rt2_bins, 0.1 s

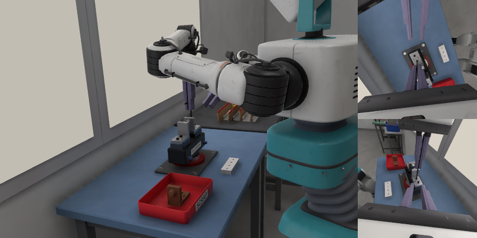R 531 -99 1050, 0 82 -58, 100 -1 0, 24. L 525 8 1063, 0 -1 -100, -99 -16 0, 4. Base. Camera -344 812 1355, 73 -63 -27, -66 -75 -6

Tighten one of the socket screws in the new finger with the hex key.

0 128 128 128 128 128 128 208 128 128 126 128 128 129 254 128 128 128
